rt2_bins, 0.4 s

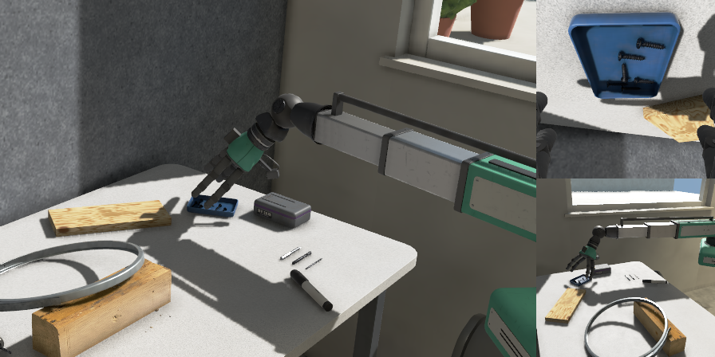R 743 610 807, 19 61 -77, -96 28 -1, 126, tips 18 -74 147, 18 74 147, -18 74 147, -18 -73 147. Camera -1051 852 1571, 91 -19 -38, -17 -98 8

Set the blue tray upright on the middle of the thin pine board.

0 128 128 131 128 128 128 0 128 128 128 128 128 128 128 128 128 128 128 128
